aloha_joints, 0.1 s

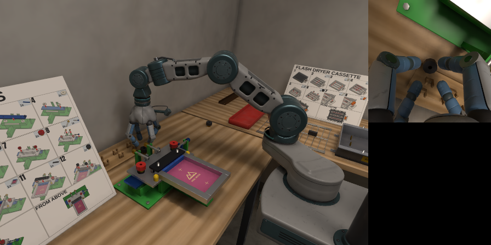R joints 36 -59 51 59 -1 70 -50, 660 98 60, -1 0 -100, 29 96 0, 47, tips 0 -34 158, 33 0 157, 0 33 157, -33 0 157. Torso joints 586. Base. Camera 78 683 551, 50 -75 -44, -82 -57 5
[0.630, -1.023, 0.885, 1.034, -0.016, 1.230, -0.874, 0.30, 0.000, -0.034, 0.158, 0.033, 0.000, 0.157, 0.000, 0.033, 0.157, -0.033, 0.000, 0.157, 0.586, 0.000, 0.000, 0.000]

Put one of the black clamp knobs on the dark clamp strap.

[0.634, -1.034, 0.888, 1.033, 0.001, 1.225, -0.892, 0.30, 0.000, -0.034, 0.158, 0.033, 0.000, 0.157, 0.000, 0.033, 0.157, -0.033, 0.000, 0.157, 0.586, 0.000, 0.000, 0.000]
